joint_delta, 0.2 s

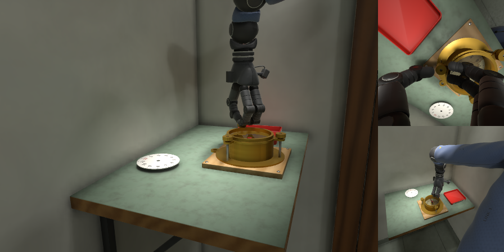R joints 126 19 -120 101 -66 30 -9, 761 -36 87, 0 0 -100, -100 4 0, 26, tips 0 -25 158, 15 24 160, -15 23 160. Torso joints 450. Base. Camera 41 374 279, 92 -31 -23, -33 -94 -3

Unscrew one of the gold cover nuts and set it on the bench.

R484509525498473489745501t500500500i500500500m500499500 B500500500
